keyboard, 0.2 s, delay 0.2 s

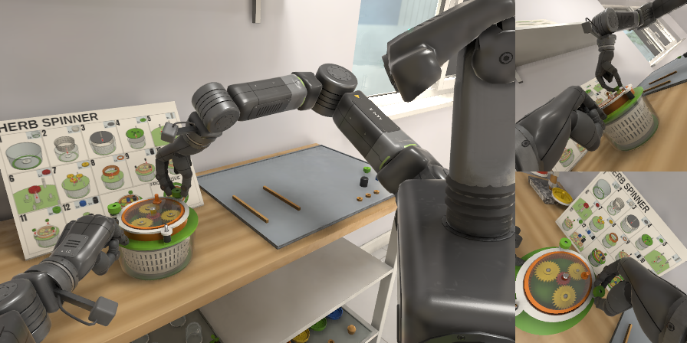R -172 337 654, -1 100 0, -85 -1 53, 17, tips 9 29 124, 24 58 124, 6 64 126, -10 43 56, -22 42 51. L -239 372 505, 12 64 76, -10 77 -63, 0, tips 21 -44 80, 17 -51 125, 6 -44 74, -10 -40 66, -22 -39 60. Base. Camera 467, 1 40 92, 100 -2 0

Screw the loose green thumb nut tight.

R> d1 w1 q1 z14 thumb 2 -7 0 index 0 9 0 middle 0 7 0 ring 0 -1 2 little 0 -1 2
